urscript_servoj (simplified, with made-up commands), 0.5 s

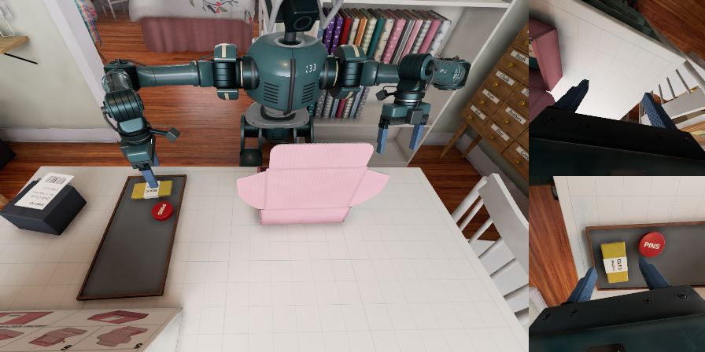R joints 108 75 -93 101 97 -102 106, 417 -409 89, 0 0 -100, 98 18 0, 74. L joints 110 69 -82 128 93 -98 66, 392 277 142, 35 5 -94, -13 99 0, 95. Torso joints 266. Base. Camera 892 -151 584, -67 7 -74, 7 100 3
right: servoj([1.8773, 1.3052, -1.6290, 1.7631, 1.6915, -1.7879, 1.8541])
right: rq_move(84)
left: servoj([1.9191, 1.2096, -1.4371, 2.2293, 1.6241, -1.7133, 1.1440])
left: rq_move(35)
set_torso([0.266])
set_base([0.000, 0.000, 0.0000])

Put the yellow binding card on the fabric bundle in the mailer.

right: servoj([1.8678, 1.3285, -1.6258, 1.7120, 1.6775, -1.8013, 1.8667])
